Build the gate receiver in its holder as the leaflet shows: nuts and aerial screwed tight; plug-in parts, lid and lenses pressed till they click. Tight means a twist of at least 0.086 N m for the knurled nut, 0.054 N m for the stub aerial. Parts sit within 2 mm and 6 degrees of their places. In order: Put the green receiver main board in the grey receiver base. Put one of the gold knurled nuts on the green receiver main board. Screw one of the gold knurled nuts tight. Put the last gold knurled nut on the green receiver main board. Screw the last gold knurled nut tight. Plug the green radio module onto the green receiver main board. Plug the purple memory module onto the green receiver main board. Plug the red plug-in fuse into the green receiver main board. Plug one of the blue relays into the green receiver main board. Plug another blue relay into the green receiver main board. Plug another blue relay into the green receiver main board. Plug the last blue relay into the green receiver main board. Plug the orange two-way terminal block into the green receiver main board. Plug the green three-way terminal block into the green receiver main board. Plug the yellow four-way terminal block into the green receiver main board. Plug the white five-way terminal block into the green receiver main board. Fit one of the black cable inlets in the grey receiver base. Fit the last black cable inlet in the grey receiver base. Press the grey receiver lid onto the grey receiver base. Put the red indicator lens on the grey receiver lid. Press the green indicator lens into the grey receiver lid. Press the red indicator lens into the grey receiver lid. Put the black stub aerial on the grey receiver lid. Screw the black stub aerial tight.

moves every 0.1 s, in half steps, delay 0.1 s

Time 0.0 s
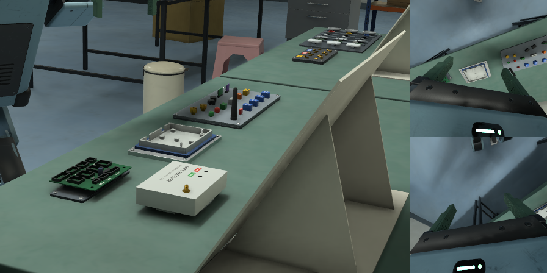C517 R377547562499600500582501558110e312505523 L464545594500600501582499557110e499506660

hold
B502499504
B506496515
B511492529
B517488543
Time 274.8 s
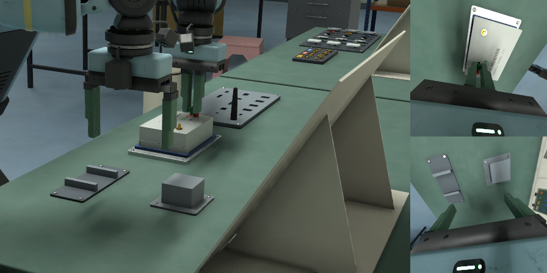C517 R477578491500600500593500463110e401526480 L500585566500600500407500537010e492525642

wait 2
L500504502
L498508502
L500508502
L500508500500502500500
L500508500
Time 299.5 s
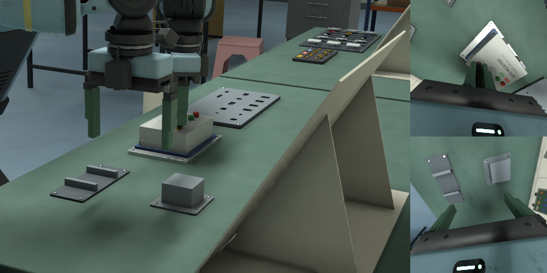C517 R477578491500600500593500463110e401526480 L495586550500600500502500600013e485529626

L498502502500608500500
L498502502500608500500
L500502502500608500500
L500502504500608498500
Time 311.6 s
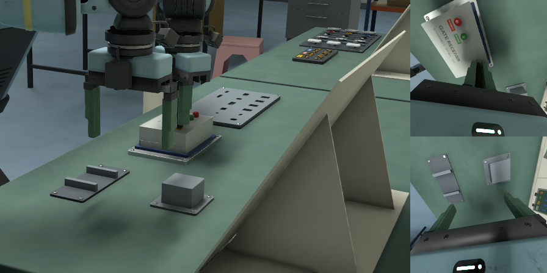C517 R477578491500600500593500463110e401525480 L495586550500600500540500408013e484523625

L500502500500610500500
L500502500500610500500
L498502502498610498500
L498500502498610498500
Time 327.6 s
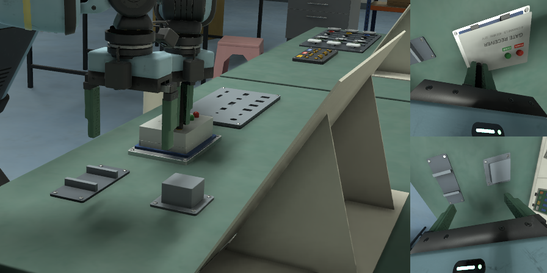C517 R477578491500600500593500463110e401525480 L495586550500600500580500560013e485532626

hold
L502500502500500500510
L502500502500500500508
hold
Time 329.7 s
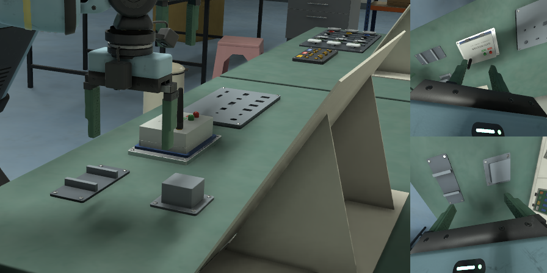C517 R477578491500600500593500463110e401525480 L490552569501600500581500559050e490514644

L484494566
L488508552
L494516531
L498518512e502500516
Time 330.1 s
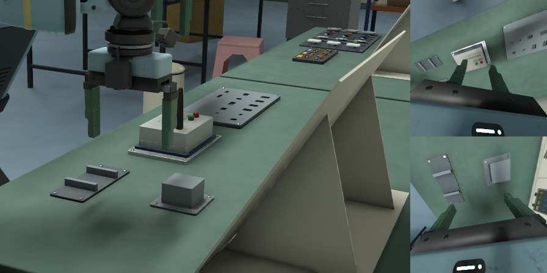C517 R477578491500600500593500463110e401525480 L487552581500600500581500559050e493515655

L498512502e500500502
L498504500e500500500
hold
hold
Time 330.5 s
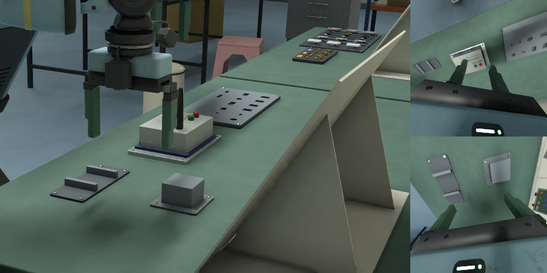C517 R477578491500600500593500463110e401525480 L487554581500600500581500559050e493514656

hold
hold
hold
hold
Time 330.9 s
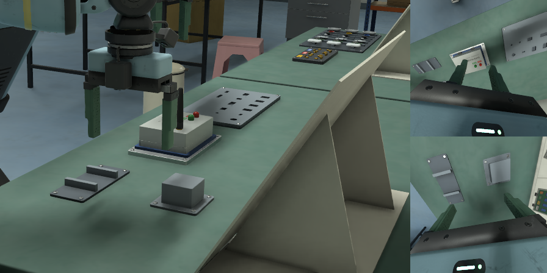C517 R477578491500600500593500463110e401525480 L487554581500600500581500559050e493514656

hold
hold
hold
hold
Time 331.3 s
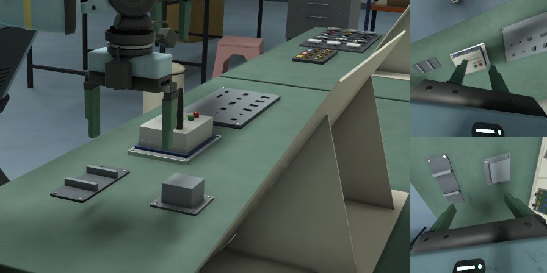C517 R477578491500600500593500463110e401525480 L487554581500600500581500559050e493514656

done
